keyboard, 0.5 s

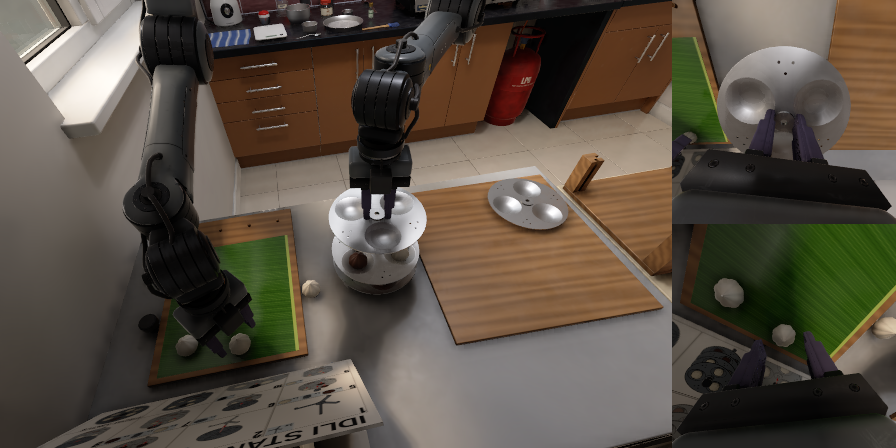R -205 524 236, 0 100 0, 62 0 78, 54. L 52 417 414, 1 100 0, 100 -1 -3, 27. Base. Camera 587, -4 74 68, 100 5 0

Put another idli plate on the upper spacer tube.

L> d4 f14 q3 x11
